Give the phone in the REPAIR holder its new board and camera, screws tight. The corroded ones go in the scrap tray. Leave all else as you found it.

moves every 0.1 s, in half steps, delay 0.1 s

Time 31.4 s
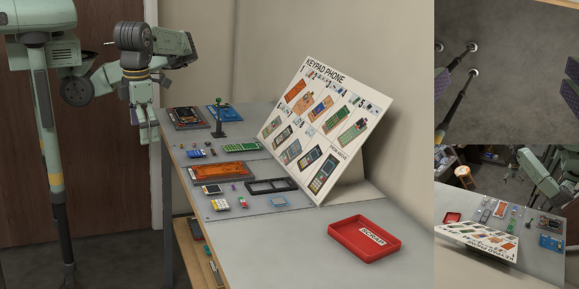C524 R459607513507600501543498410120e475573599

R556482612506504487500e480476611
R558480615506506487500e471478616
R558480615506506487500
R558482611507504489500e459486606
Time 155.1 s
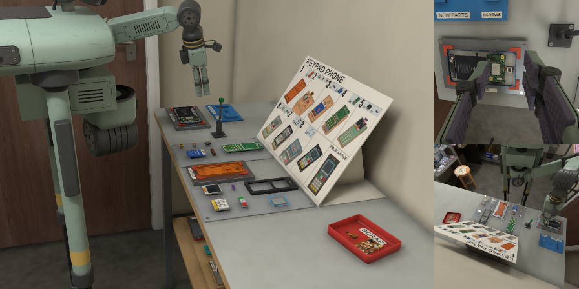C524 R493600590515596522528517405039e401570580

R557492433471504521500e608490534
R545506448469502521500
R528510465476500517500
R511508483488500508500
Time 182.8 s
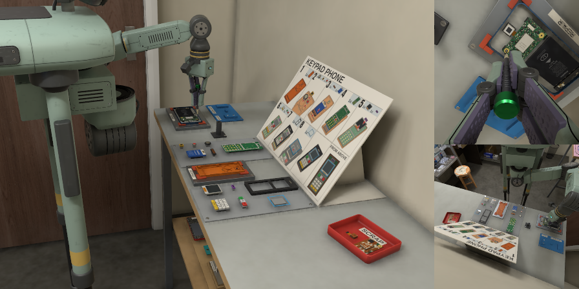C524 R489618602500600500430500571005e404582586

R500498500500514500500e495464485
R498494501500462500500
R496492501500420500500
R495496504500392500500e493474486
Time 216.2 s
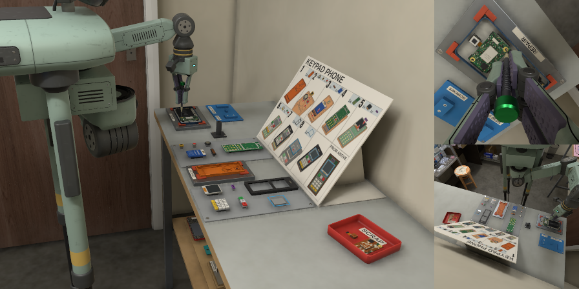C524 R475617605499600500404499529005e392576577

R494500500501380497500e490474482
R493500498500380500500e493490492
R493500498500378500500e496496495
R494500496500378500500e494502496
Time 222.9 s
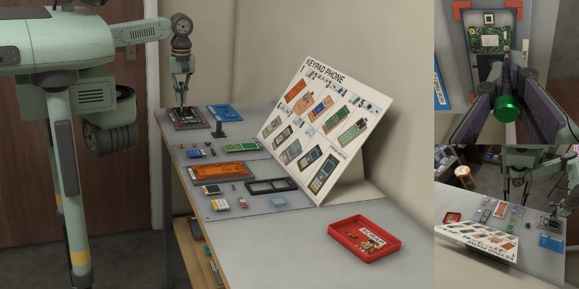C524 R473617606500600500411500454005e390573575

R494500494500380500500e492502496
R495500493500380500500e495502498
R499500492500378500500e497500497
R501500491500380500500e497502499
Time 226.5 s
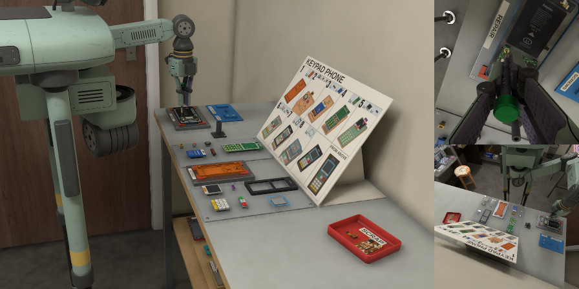C524 R475618602500600500581500558005e391577577

R491506499498620501500e493522505
R491506499498624501500e492504496
R492506501500620500500e492504496
R492506503501620502500e494496494
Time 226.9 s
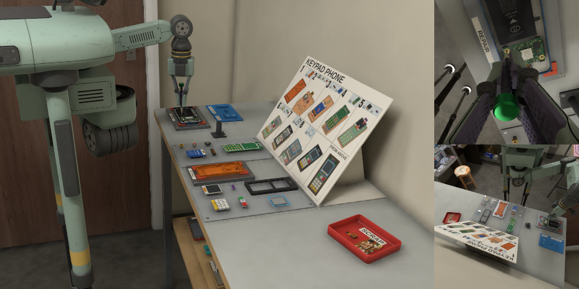C524 R474618602500600500597500477005e389579577

R493506505499624503500e497502499
R494506506499620503500e497498497
R494506508498624501500e499508503
R496506508500620500500e498504501
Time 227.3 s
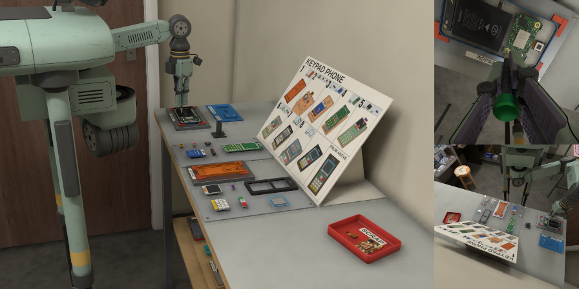C524 R473618603500600500543500410005e389579577

R499506509501622502500e500498500
R501506508501622502500e503498501
R503506508501620502500e503502503
R503506508500620500500e506504504
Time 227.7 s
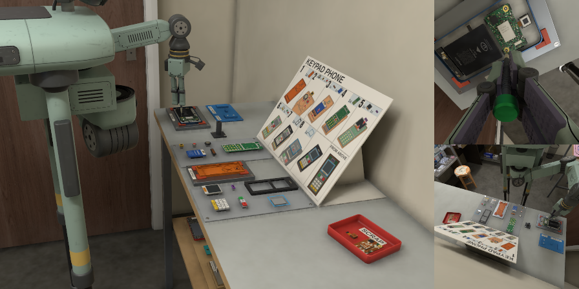C524 R473618604500600500456500410005e390579577

R505506507500620500500e506504504
R506506506500624500500e506502504
R508506504501624502500e506502506
R509506501500624500500e506502504
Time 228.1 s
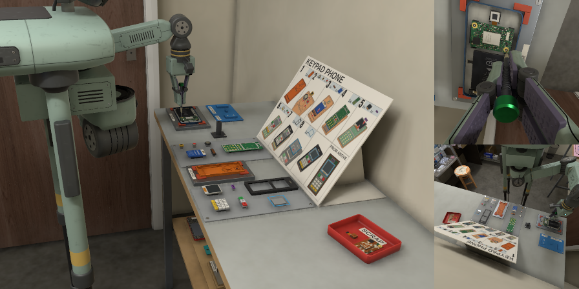C524 R474618606500600500403500477005e391579578

R508506499500620500500e503502503
R508506497500616500500e503500501
R506506498500596500500e502510506
R503506497500572500500
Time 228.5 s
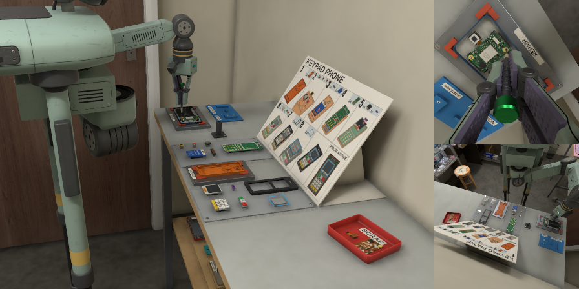C524 R475618605500600500419499558005e392580579

R502506499500540500500
hold
hold
hold
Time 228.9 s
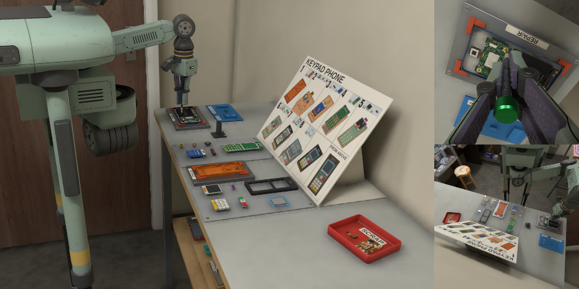C524 R476618605500600500435499576005e393581580

R498500501500476500500
R497494503500446500500
R495492504500416500500
R493494505500394500500e491456475
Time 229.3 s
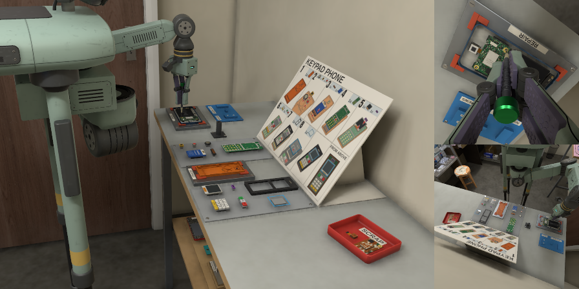C524 R475617606499600500412499548005e392578578

R492500503500382500500e490466478
R492500501502380499500e491484486
R493500498502378499500e491494493
R492498496500380500500e491496493
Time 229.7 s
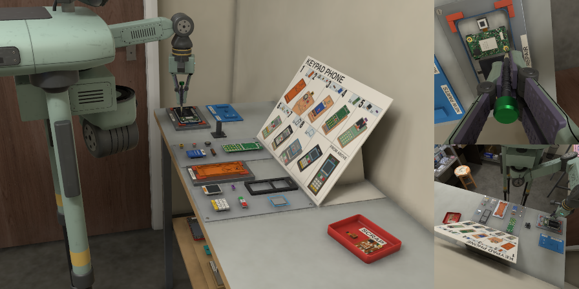C524 R474617606499600501403500475005e390573575

R492500494499380498500e492504496
R494500494500380500500e492498494
R495500493500380500500e495502498
R499500492500382500500e497498497
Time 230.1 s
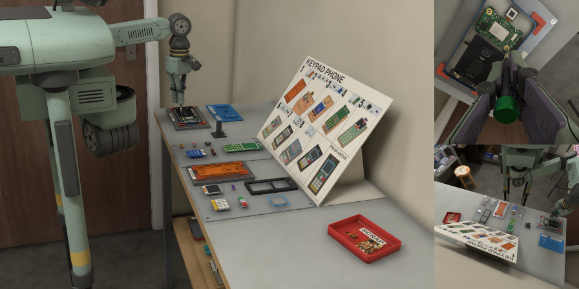C524 R472617605500600500460500409005e389573574

R501502491500382500500e497502499
R501500491500380500500e499508504
R504500492500378500500e498502501
R504500494500380500500e503500501
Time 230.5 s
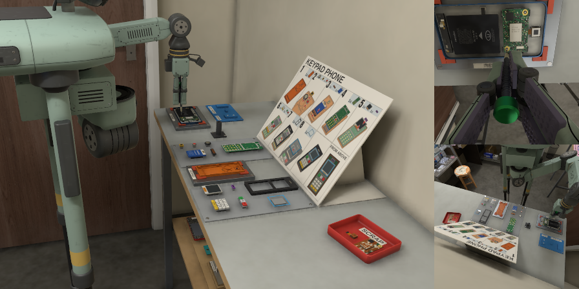C524 R472617603500600500545500411005e389573574

R506500494500382500500e503502503
R507500495502380499500e504496501
R508500497500380500500e506500504
R508500499500378500500e506502506
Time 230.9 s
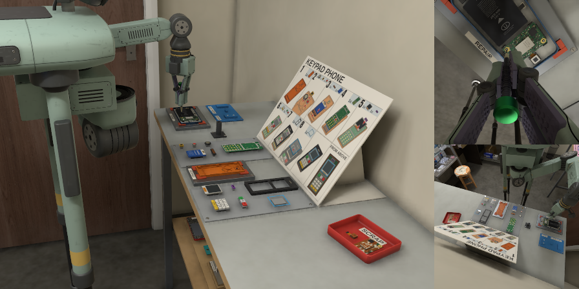C524 R474617602500600501597500478005e389573574

R510500503500378500500e509502507
R508500504500382500500e508502506
R505500502500404500500e506506506
R503500503500432500500
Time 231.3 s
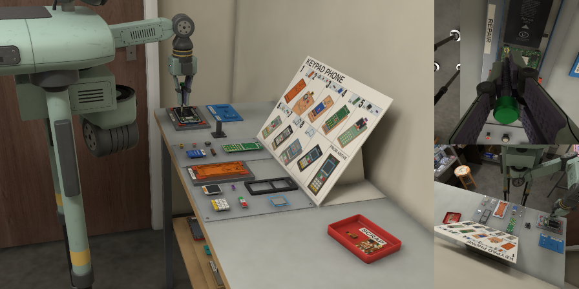C524 R475617602500600500581500559005e391574576

R503500501500460500500
R500502500
hold
hold
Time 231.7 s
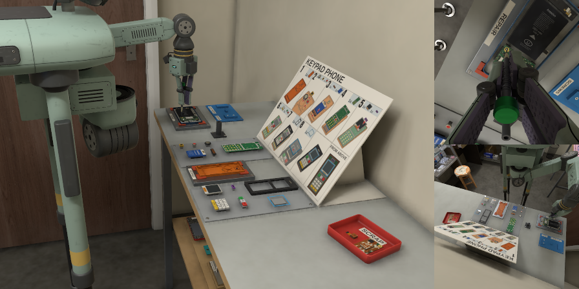C524 R476618602500600500564500577005e391572575

hold
hold
R500502500499500498500
hold
hold
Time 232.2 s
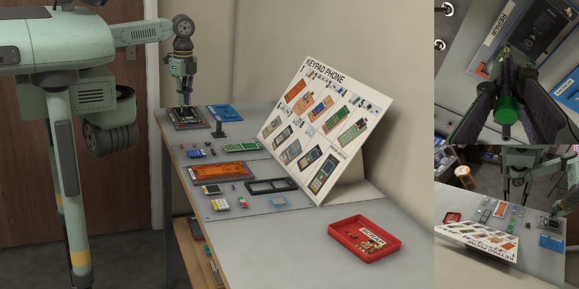C524 R476618602501600500564500577005e391573575

hold
R500502500
R500504500500504500500
R499504498501524502500
R497506497501550502500e500526513
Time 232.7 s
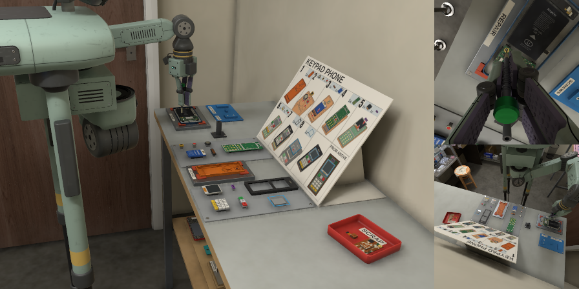C524 R476618602500600500569500572005e391573576

R495506498501582502500
R493506498500608500500e494530508
R491506499500620500500e494518502
R491506499500622500500e493508498
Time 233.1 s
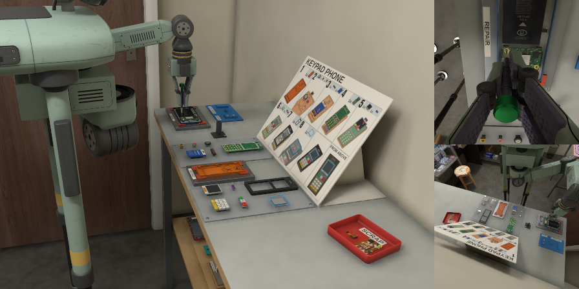C524 R474618602500600501600500510005e390579577

R490506501499624503500e494510500
R491506503499622503500e495502498
R492506507499622503500e497502499
R494506506499624503500e497496497
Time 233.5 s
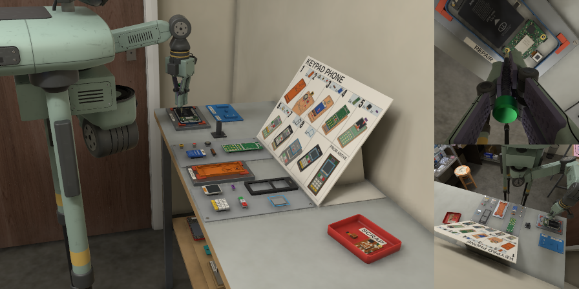C524 R473618602500600501570500429005e389579577

R494506508501622502500e499494496
R497506510501622502500e500500500
R497506510501622502500e501504502
R500506511501624502500e504506505
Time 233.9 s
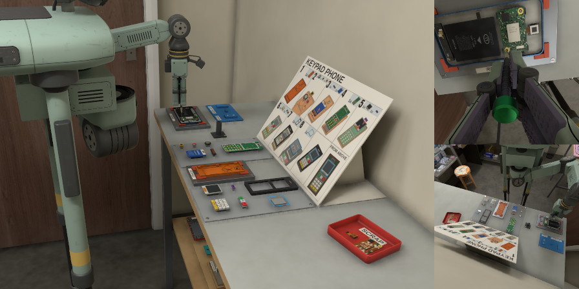C524 R472618604500600500489500401005e389579577

R501506510501624502500e504494501
R505506509501624502500e506500504
R506506506501622502500e506500504
R508506504500624500500e506506506
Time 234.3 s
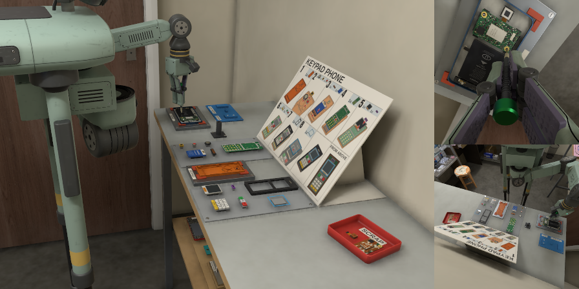C524 R473618606500600500416500446005e390579577

R510506503500624500500e505498502
R509506501500622500500e506506506
R508506499500622500500e505500502
R508506497500618500500e503504503
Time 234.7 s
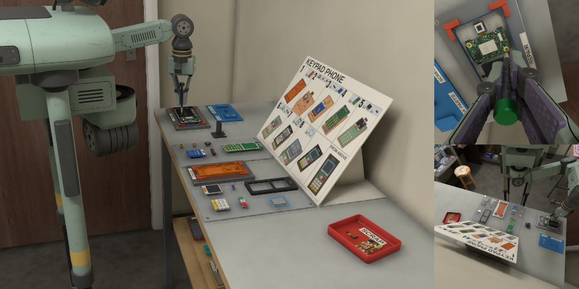C524 R475618606500600500405500531005e392579578

R505506496500600500500e505512507
R503506497501572502500
R501506497501540502500
hold
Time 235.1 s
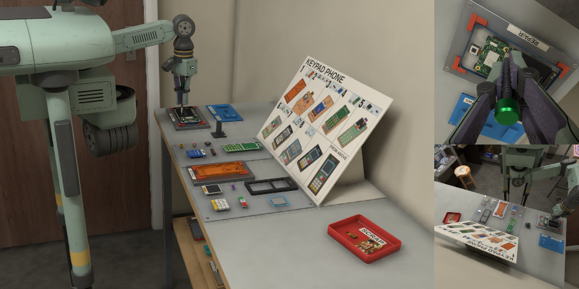C524 R476618605500600501434499575005e393581580

hold
hold
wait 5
R499500503500476500500
R497494503500448500500
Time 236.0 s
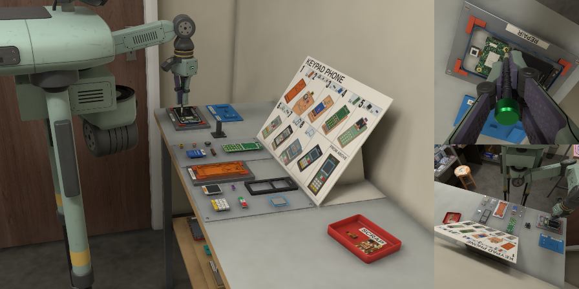C524 R476618605500600501430499572005e393581580

R495492504500416500500
R493496505499394498500
R491498503499382498500
R490500501500380500500e490480484
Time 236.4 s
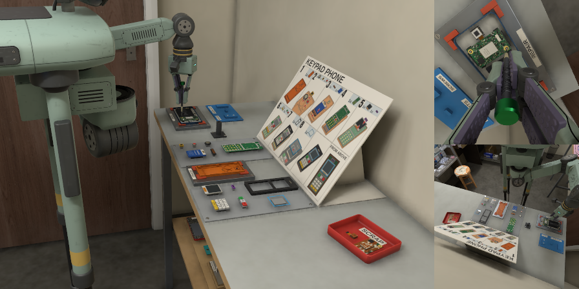C524 R474617606500600500400500507005e391574576

R491500499500380500500e494496494
R492500496500378500500e492500494
R492500494500380500500e492502496
R494500494500380500500e492498494
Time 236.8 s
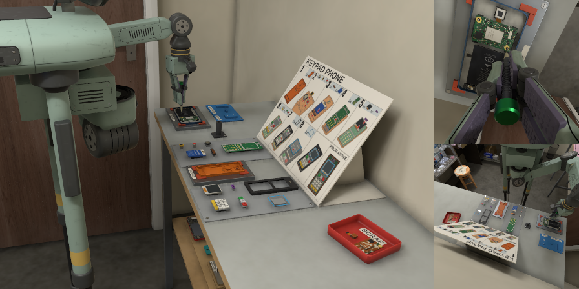C524 R473617605500600500431500428005e389573574

R495500493500378500500e493504498
R497500491500380500500e495502498
R500500489500382500500e497500499
R503500490500380500500e500500500
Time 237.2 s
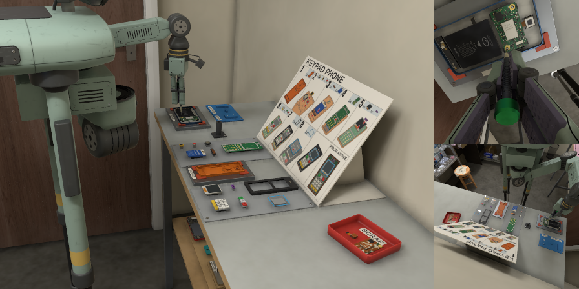C524 R472617603500600500523500403005e388573574

R504500492500378500500e501494497
R504500494500380500500e503500501
R506498494500380500500e504506505
R509500495500380500500e506502504
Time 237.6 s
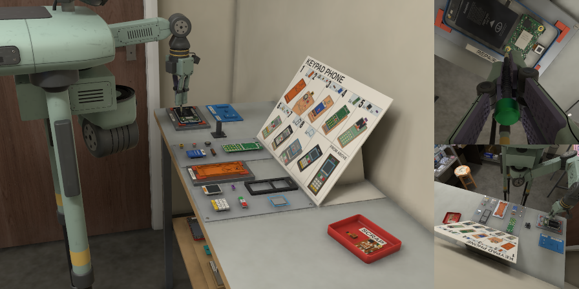C524 R473617602500600500590500457005e389573574

R509500497500378500500e506502506
R508500499500378500500e507494502
R507500502500380500500e506500504
R508500504500382500500e507496502
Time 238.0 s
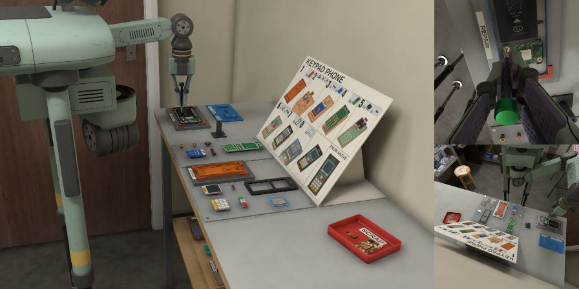C524 R475617602500600500594500533005e390573575

R508500504502406499500e507508508
R505500502500430500500
R503502501500462500500
R500504500
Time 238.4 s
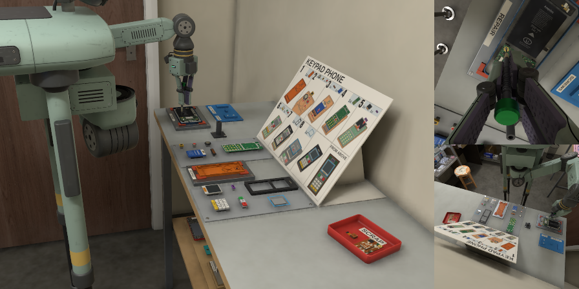C524 R476617602500600500565500576005e391572575

Re499506503
R500502500500500500500
hold
hold
